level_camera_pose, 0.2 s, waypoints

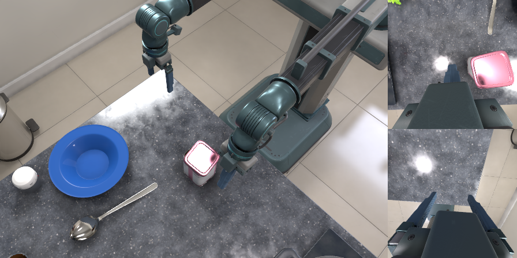R -97 824 633, 0 100 0, -68 0 73, 80. L 82 812 291, -22 95 -23, -68 2 73, 0. Camera 925, 1 87 49, 100 -1 0
R476706408500600500432500573080 L520703323478595477432502573000

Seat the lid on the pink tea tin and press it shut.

L518704326481596480432502573001
